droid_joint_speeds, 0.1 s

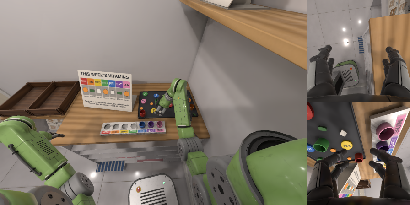R joints 4 -5 57 72 144 151 -31, 533 -125 107, 15 40 -90, -93 37 0, 54, tips 18 -35 147, 18 35 147, -18 35 147, -18 -35 147. L joints 40 -24 82 65 117 139 -114, 384 503 113, 8 27 -96, 96 -29 0, 126, tips 18 74 147, 18 -74 147, -18 -74 147, -18 74 147. Torso joints 708. Base. Camera 109 -14 692, 64 -12 -76, -19 -98 0

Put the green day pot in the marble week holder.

[-0.10, 1.03, -0.57, -0.71, -0.06, -0.42, 0.46, 0.57, 0.000, 0.000, 0.000, 0.000, 0.000, 0.000, 0.000, 0.000, 0.000, 0.000, 0.000, 0.000, 0.01, -0.01, 0.01, 0.01, 0.00, 0.00, -0.01, 0.00, 0.000, 0.000, 0.000, 0.000, 0.000, 0.000, 0.000, 0.000, 0.000, 0.000, 0.000, 0.000, 0.000, 0.000, 0.000, 0.00]
